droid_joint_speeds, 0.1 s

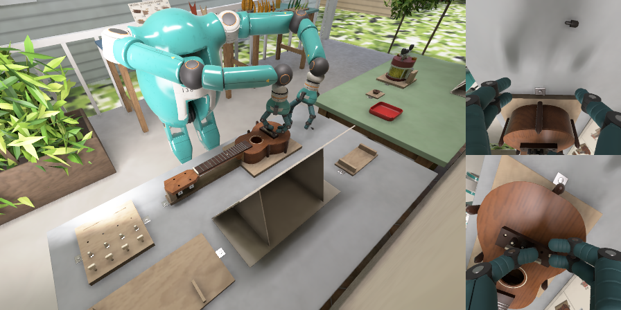R joints 95 -8 -64 39 73 -90 28, 457 186 83, 0 0 -100, 81 59 -1, 12, tips 0 -15 129, 12 14 131, -12 14 131. L joints 62 84 -69 100 -75 62 27, 432 341 58, 2 -30 -95, 100 5 0, 89, tips 0 54 145, 12 -53 147, -12 -53 147. Torso joints 479. Base. Camera 1004 -347 646, -63 37 -68, 54 84 -3

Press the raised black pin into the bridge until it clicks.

[0.00, 0.00, 0.00, 0.00, 0.00, 0.00, 0.00, 0.87, 0.000, 0.000, 0.000, 0.000, 0.000, 0.000, 0.000, 0.000, 0.000, 0.00, 0.00, 0.00, 0.00, 0.00, 0.00, 0.00, 0.29, 0.000, 0.000, 0.000, 0.000, 0.000, 0.000, 0.000, 0.000, 0.000, 0.000, 0.000, 0.000, 0.00]
